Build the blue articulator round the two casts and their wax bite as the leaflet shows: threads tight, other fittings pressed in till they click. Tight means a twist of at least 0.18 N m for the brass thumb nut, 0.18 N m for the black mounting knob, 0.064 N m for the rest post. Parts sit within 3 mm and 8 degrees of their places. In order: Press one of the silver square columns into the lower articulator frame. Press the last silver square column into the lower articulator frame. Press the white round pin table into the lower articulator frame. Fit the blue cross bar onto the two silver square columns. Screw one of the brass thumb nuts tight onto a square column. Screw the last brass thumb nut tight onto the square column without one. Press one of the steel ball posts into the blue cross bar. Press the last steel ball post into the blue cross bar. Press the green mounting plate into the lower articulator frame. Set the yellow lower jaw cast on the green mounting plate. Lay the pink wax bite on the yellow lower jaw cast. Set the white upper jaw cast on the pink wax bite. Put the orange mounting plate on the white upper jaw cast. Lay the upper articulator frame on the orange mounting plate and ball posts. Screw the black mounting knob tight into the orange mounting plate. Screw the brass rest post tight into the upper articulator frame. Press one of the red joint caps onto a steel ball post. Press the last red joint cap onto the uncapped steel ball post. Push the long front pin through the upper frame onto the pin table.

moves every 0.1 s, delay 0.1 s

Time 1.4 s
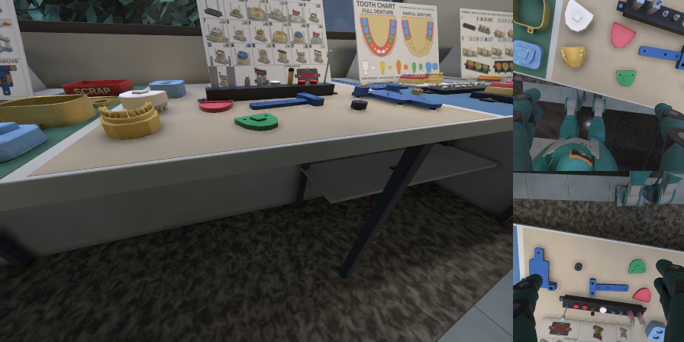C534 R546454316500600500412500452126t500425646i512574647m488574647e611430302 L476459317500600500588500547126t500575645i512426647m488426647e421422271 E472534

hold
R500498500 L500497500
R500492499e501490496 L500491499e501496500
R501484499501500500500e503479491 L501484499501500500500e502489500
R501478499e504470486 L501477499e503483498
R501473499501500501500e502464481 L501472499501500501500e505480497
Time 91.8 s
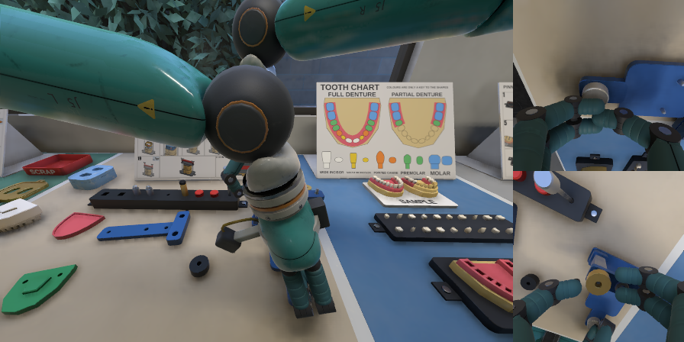C528 R500546315500600500576500565033t500474630i512525631m488525631e568479285 L517563285534594500502500600000t500502627i512498628m488498630e425490284 E500528

R501500500500443500500
R501500500499443500500
R500500501499443500500
R500501501500443500500
R501501500500443500500t500505500i500495500m500495500
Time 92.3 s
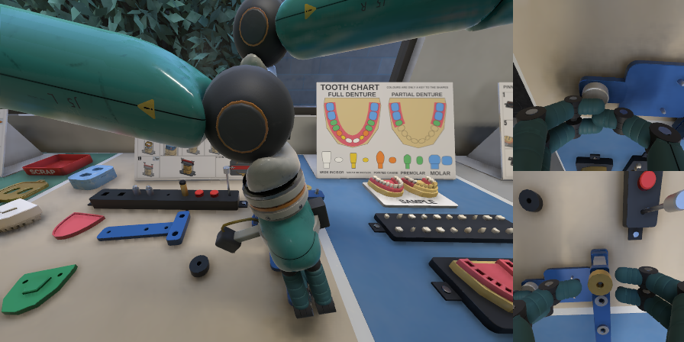C528 R500546315500600499481500598033t500474630i512525631m488525631e568477285 L517563285534594500502500600000t500502627i512498628m488498630e425490284 E500528

R501501500500442500500
R500501501500450500500i500495500m500495500
R500501501500472500500t500503500i500495500m500495500
R500501500500491500500i500495500m500495500
Rt500503500i500495500m500495500
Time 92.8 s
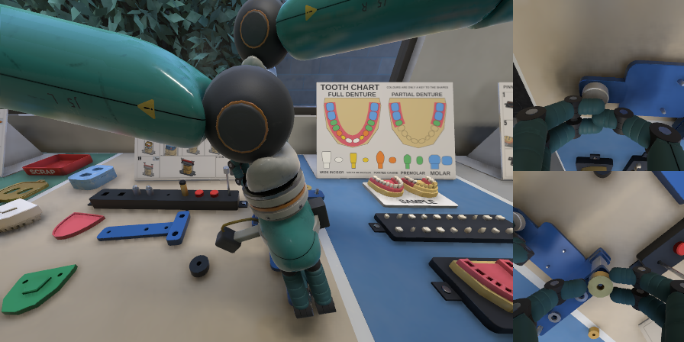C528 R500546315500600500423500563020t500480630i512517631m488517631e569477285 L517563285534594500502500600000t500502627i512498628m488498630e425490284 E500528

Rt500499500i500499500m500499500
Rt500504497i500496498m500496498
Rt500509494i500492495m500493496
Rt500512493i500490495m500490495
hold
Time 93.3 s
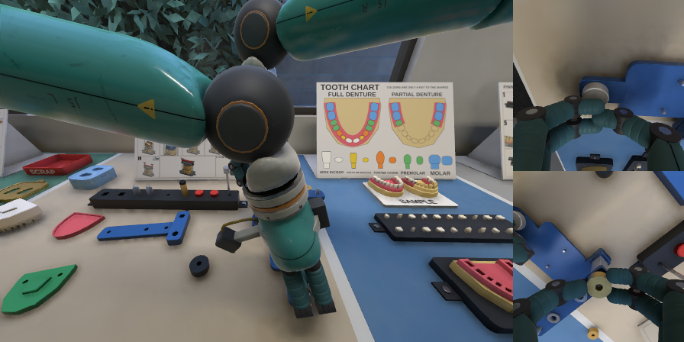C528 R500547315500600500423500564016t500482628i512515630m488515630e569477285 L517563285534594500502500600000t500502627i512498628m488498630e425490284 E500528

Rt500512494i500489495m500490495
R500499501500515500500
R500499501500538500500
R500499501500552500500
R500499500500556500500
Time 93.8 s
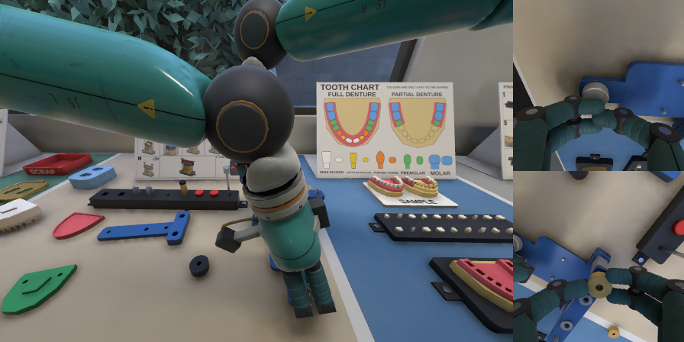C528 R500547315500600499470501595016t500482628i512515630m488515630e568477285 L517563285534594500502500600000t500502627i512498628m488498630e425490284 E500528

R500500500500557500500
R500500501501558500500
R500500501501558500500
R501500501501557501500
R501500501500557501500
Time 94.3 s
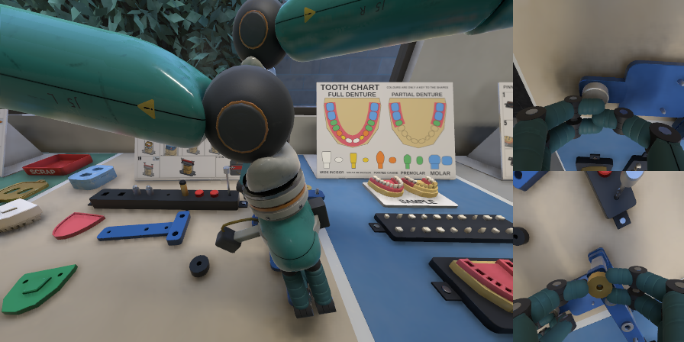C528 R500547315499600500569500572016t500482628i512515630m488515630e569478285 L517563285534594500502500600000t500502627i512498628m488498630e425490284 E500528

R501500501500558500500
R501500501500557500500
R501500500500557500500
R502500500500557500500
R501500500500558499500
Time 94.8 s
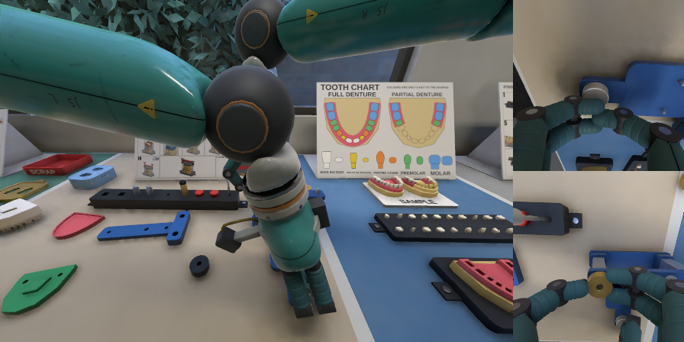C528 R500547316499600500599501484016t500482628i512515630m488515630e569480285 L517563285534594500502500600000t500502627i512498628m488498630e425490284 E500528

R501500500500557499500
R501501500500557500500
R501501499500557500500e500508499
R501501499500557500500
R500501499500557500500
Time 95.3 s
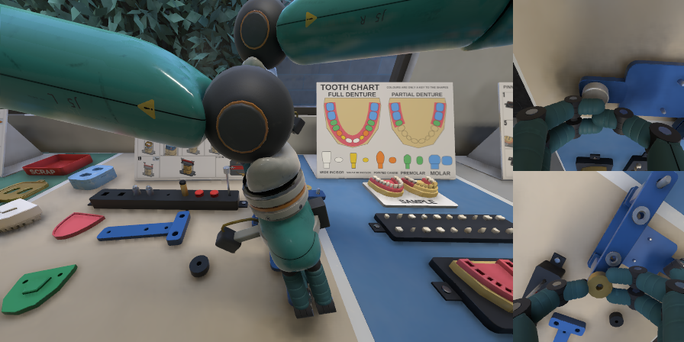C528 R501547316500600501523501403016t500482628i512515631m488515630e569483284 L517563285534594500502500600000t500502627i512498628m488498630e425490284 E500528

R500500499500558500500
R500500500500557500500
R500500500500557500500
R500500500500557501500
R500500500500557501500
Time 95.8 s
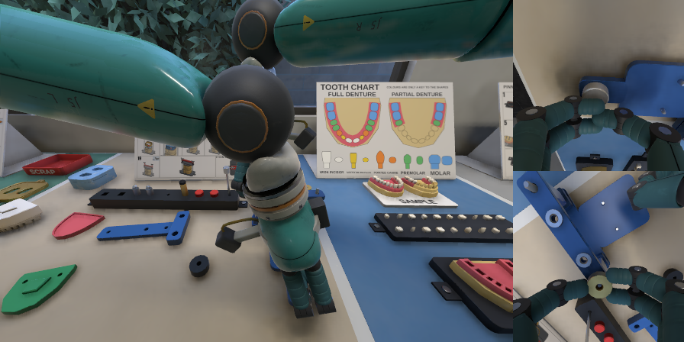C528 R501547315500600500426501432016t500482628i512515631m488515630e569486284 L517563285534594500502500600000t500502627i512498628m488498630e425490284 E500528

R500500500500558500500t500511495i500488494m500489494
R500500500500557500500
R500500500500542501500
R500500500500520501500
R500500500500505500500
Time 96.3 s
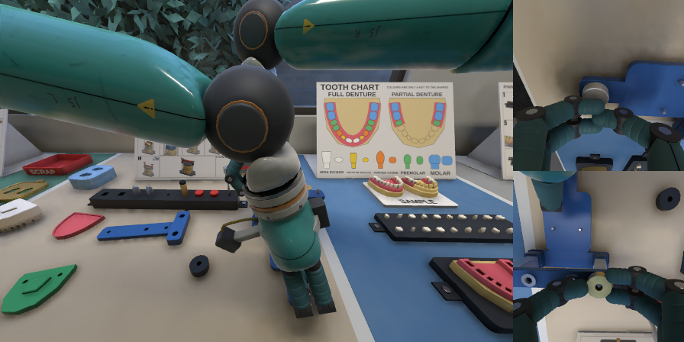C528 R501547315500600500400500497016t500482629i512515630m488514630e569489283 L517563285534594500502500600000t500502627i512498628m488498630e425490284 E500528

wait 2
Rt500510495i500490495m500491495
Rt500504498i500496498m500496498
Rt500499500i500501500m500501500
Rt500498500i500502500m500502500
Rt500497500i500503500m500503500
Rt500496500i500504500m500504500
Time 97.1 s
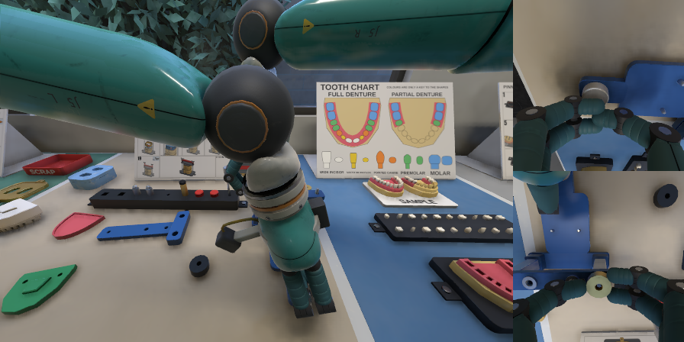C528 R500547315500600500400500497022t500478629i512518631m488517630e569488283 L517563285534594500502500600000t500502627i512498628m488498630e425490284 E500528

Rt500493500i500508500m500509500
Rt500496500
Ri500504500m500505500
hold
R500500501500498500500
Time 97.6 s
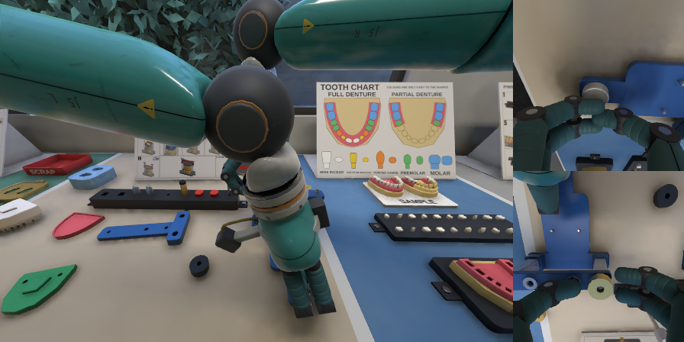C528 R500547315500600500400500497034t500474629i512524631m488525630e569488283 L517563285534594500502500600000t500502627i512498628m488498630e425490284 E500528

R500499501500481500500
R500498501500459500500
R500498501500446500500
R500500500500443500500
R501501500500443499500
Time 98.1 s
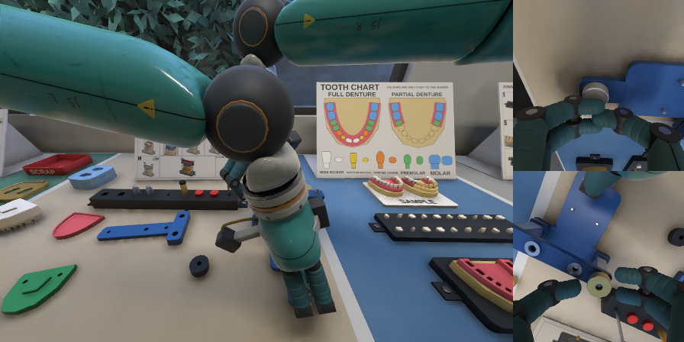C528 R500546315500600500428500431034t500474629i512524631m488525630e569486284 L517563285534594500502500600000t500502627i512498628m488498630e425490284 E500528

R500500501500443499500
R500500501499443500500
R500500501499443500500
R500500501500442500500
R499500500500442500500
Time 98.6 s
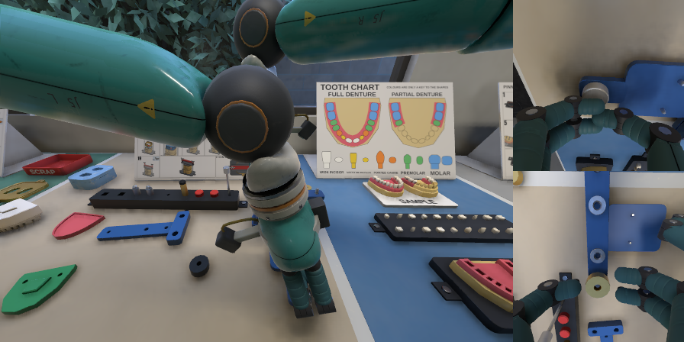C528 R500546316500600500526500403034t500474629i512524631m488525630e569483285 L517563285534594500502500600000t500502627i512498628m488498630e425490284 E500528

R500500499500443499500
R500500500500443499500
R500500500499443500500
R500500500499443500500
R500500500500443500500
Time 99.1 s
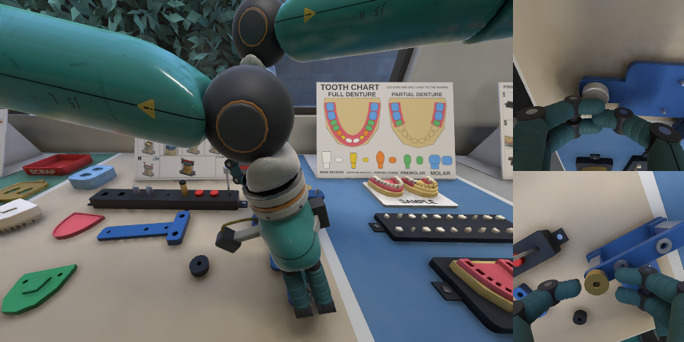C528 R500546315500600500597500476034t500474629i512524631m488525630e569480285 L517563285534594500502500600000t500502627i512498628m488498630e425490284 E500528

R500500500500443500500
R501500500500443500500
R501500501500443499500
R500500501500443499500
R500500500499442500500
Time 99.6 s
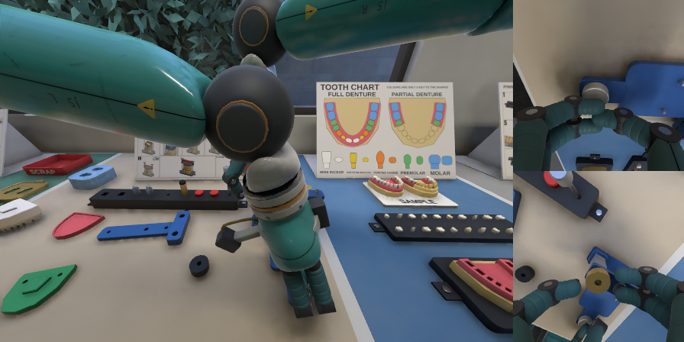C528 R500546315501600500568499573034t500474629i512524631m488525630e569478285 L517563285534594500502500600000t500502627i512498628m488498630e425490284 E500528

R501501500499442500500
R501500500500443500500
R500500500500443500500
R500501501500443499500t500503501i500497500m500498501
R500502501500443499500t500506501i500495500m500495501
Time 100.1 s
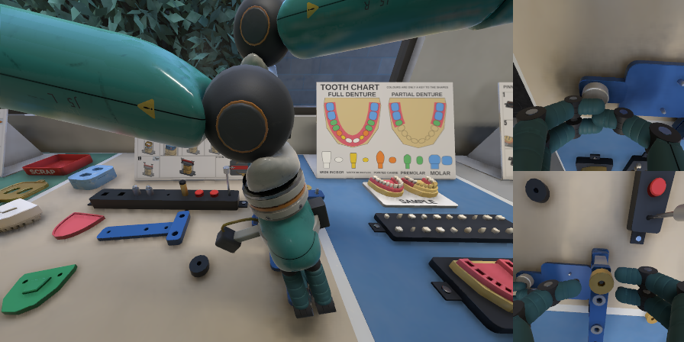C528 R500546315500600500468500595033t500474629i512524631m488525630e569477285 L517563285534594500502500600000t500502627i512498628m488498630e425490284 E500528

R500502501499445500500t500505500i500495500m500495500
R501501501499462500500t500504500i500495500m500494500
R501500500500484500500i500495500m500494500
Rt500502500i500495500m500495500
Rt500503500i500499500m500494500
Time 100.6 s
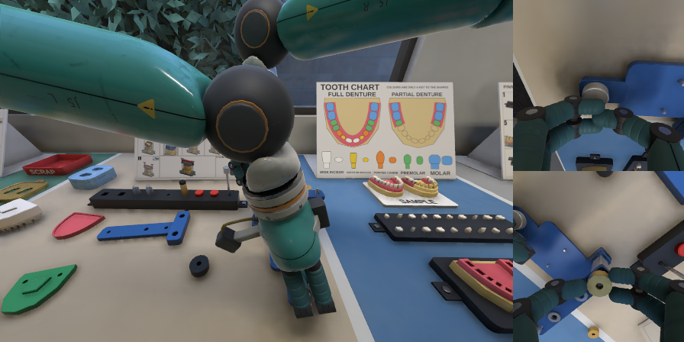C528 R501546315500600500422500563020t500480630i512517631m488517631e569477285 L517563285534594500502500600000t500502627i512498628m488498630e425490284 E500528

Rt500500499i500498499m500499499
Rt500505496i500494497m500495497
Rt500509494i500491495m500493495
Ri500492496m500493496
Rt500509496i500491496m500492496
R500500500500507500500t500509496i500490496
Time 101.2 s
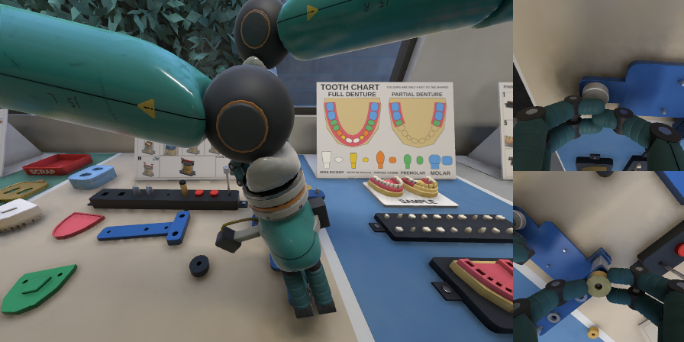C528 R501547315500600500423500563018t500481629i512517630m488515631e569477285 L517562285534594500502500600000t500502627i512498628m488498630e425490284 E500528

R500500500500529500500t500510496m500491496
R501500500500548500500t500510495
R501500500500556500500i500489495m500491495
R500500499500557500500t500511494i500489495m500490495
R500500499500558500500t500512493i500488494m500489494
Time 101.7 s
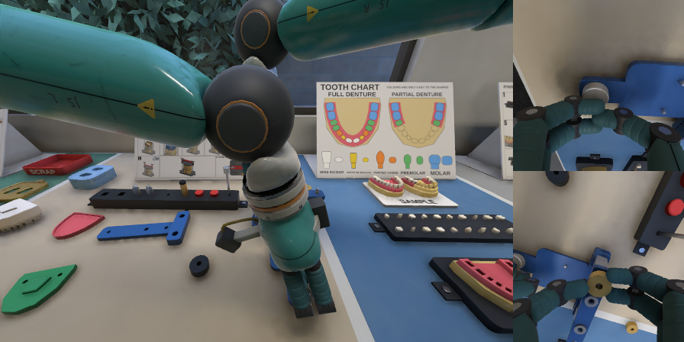C528 R501547315500600500493500600016t500482629i512515630m488514631e569478285 L517563285534594500502500600000t500502627i512498628m488498630e425490284 E500528

R500500499500557500500
R500500500500557500500t500512494
R499500500500558500500
R499500500500557500500
R500500500501557500500
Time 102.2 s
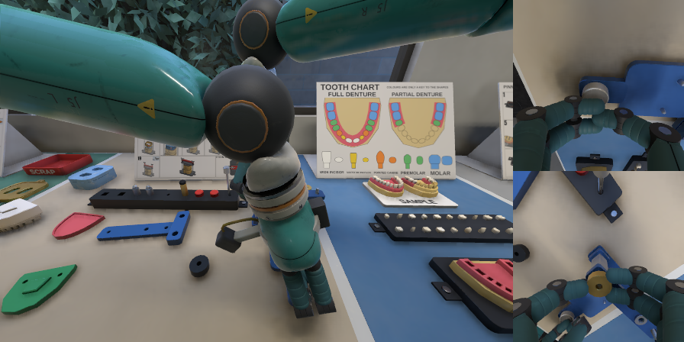C528 R500547315500600499584500554016t500482629i512515630m488514631e569479285 L517563285534594500502500600000t500502627i512498628m488498630e425490284 E500528

R500500500501557500500
R500500500500557500500
R500500500500558500500
R500500501500558500500
R500500500500557500500
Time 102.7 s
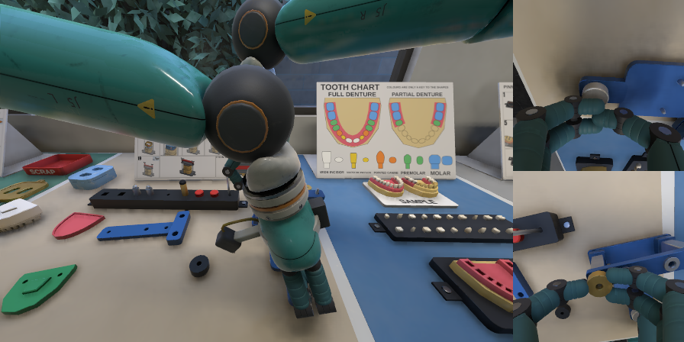C528 R500547315500600500592500462016t500482628i512516631m488514631e569481285 L517563285534594500502500600000t500502627i512498628m488498630e425490284 E500528

R500500500500557500500e499508499
R500500500500557500500
R500501500499557500500
R500501500499558500500
R501501500499558500500
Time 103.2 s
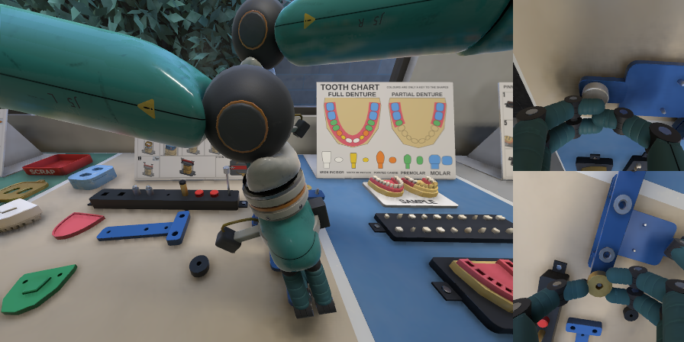C528 R500547315499600500511500401016t500482628i512516631m488514631e569484284 L517563285534594500502500600000t500502627i512498628m488498630e425490284 E500528

R501500500500557500500
R501500499500557500500
R500500499500557500500
R500500500500557500500
R500500500500557501500
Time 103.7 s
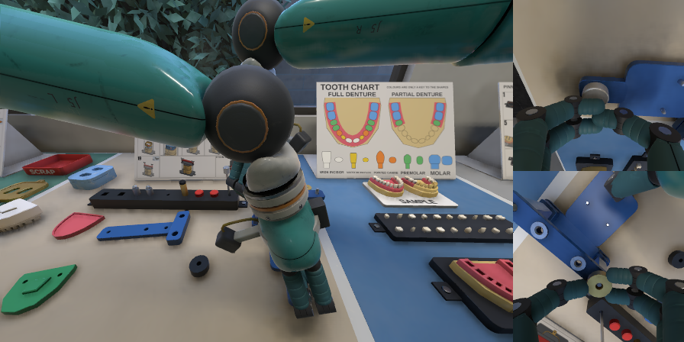C528 R500547315500600501418501443016t500482629i512516631m488514630e568487284 L517563285534594500502500600000t500502627i512498628m488498630e425490284 E500528

R501500500500550501500
R500500500500529500500
Rt500511495
R500500500500501500500t500507497i500491495m500493496
hold
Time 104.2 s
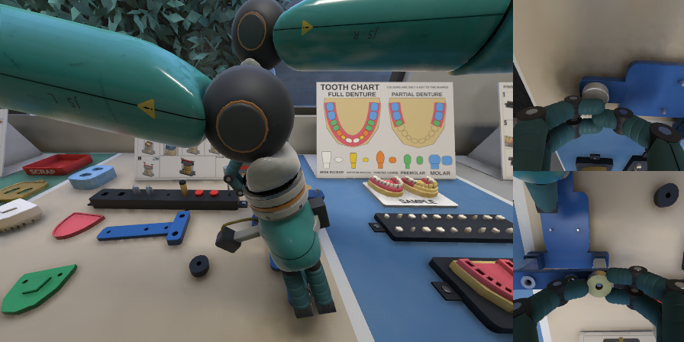C528 R500547315500600501400500496016t500482629i512515631m488514630e568489283 L517563285534594500502500600000t500502627i512498628m488498630e425490284 E500528

hold
Rt500503499i500496498m500496498
Rt500500499i500500501m500500501
Rt500499500i500502500m500502500
Rt500498500i500503500m500503500
Rt500497500i500504499m500504499
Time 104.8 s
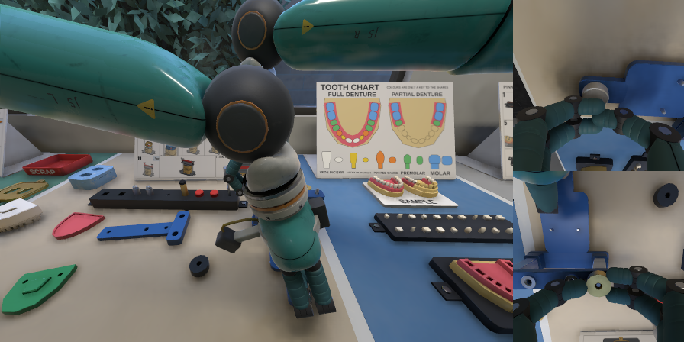C528 R500547315500600501400500496019t500480629i512517631m488516631e569489283 L517563285534594500502500600000t500502627i512498628m488498630e425490284 E500528

Rt500492501i500508500m500509500
Rt500494501m500509500
Rt500498500i500504500m500506500
Rm500502500
hold
